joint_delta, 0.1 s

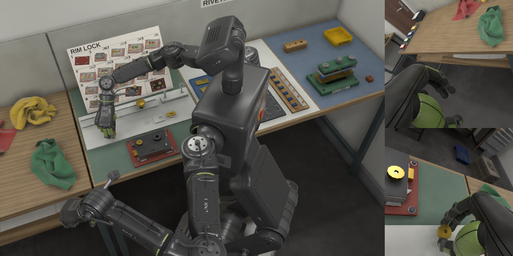R joints 75 11 -96 49 122 -62 -79, 533 7 863, 0 0 -100, -25 97 0, 17, tips 15 30 124, 24 62 126, 6 61 125, -9 40 58, -21 40 53. L joints 87 119 -74 123 95 -63 6, 300 485 1101, 0 -1 -100, -100 0 0, 36, tips 15 -21 125, 24 -72 126, 6 -72 126, -10 -40 66, -22 -39 60. Torso joints 470. Base. Camera -233 861 2169, 27 -59 -76, -92 -39 -2

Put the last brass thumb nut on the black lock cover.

R500499500499500500499485t501514496i498490497m500495498r500501498l500501498 L500500500500500500500501i500500500m500500500r500500500l500500500 B500500500
